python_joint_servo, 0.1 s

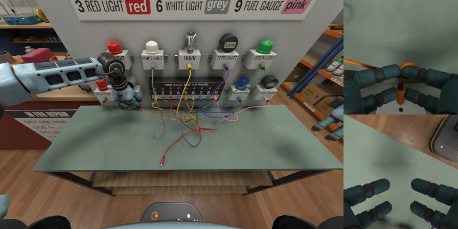R joints 126 99 -105 105 -90 112 71, 344 -511 166, -1 0 -100, -43 90 1, 26, tips 19 -21 109, 19 21 109, -19 21 109, -19 -20 109. L joints 111 42 -113 92 -78 79 137, 527 202 106, 7 0 -100, 0 100 0, 0, tips 19 7 108, 19 -8 108, -19 -11 108, -19 11 108. Torso joints 644. Base. Head 0 48. Camera 132 -1 502, 67 0 -74, 0 -100 0
right.servo_j([2.200, 1.737, -1.830, 1.824, -1.573, 1.955, 1.232])
right.gripper.move(0.026)
right.move_thumb(0.019, -0.021, 0.109)
right.move_index(0.019, 0.021, 0.109)
right.move_middle(-0.019, 0.021, 0.109)
right.move_ring(-0.019, -0.020, 0.109)
left.servo_j([1.944, 0.736, -1.967, 1.613, -1.355, 1.377, 2.386])
left.gripper.move(0.000)
left.move_thumb(0.019, 0.007, 0.108)
left.move_index(0.019, -0.008, 0.108)
left.move_middle(-0.019, -0.011, 0.108)
left.move_ring(-0.019, 0.011, 0.108)
torso.move(0.644)
base.move(0.000, 0.000, 0.000)
head.move(-0.001, 0.838)

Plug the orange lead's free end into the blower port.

right.gripper.move(0.025)
left.servo_j([1.941, 0.731, -1.966, 1.600, -1.356, 1.375, 2.378])
left.move_thumb(0.019, 0.000, 0.102)
left.move_index(0.019, 0.003, 0.099)
left.move_middle(-0.019, -0.001, 0.100)
left.move_ring(-0.019, 0.000, 0.100)
head.move(-0.003, 0.837)
